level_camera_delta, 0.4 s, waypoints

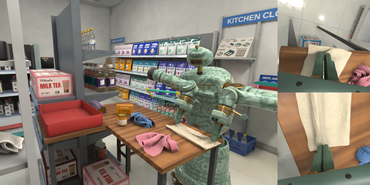R 228 350 903, -34 91 -24, -72 -42 -56, 1. L 347 350 700, -34 91 -25, -72 -42 -55, 4. Base. Camera 374, 0 20 98, 100 -2 0

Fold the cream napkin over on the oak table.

R500499497506500493523 L502499497505500492519 B500500500
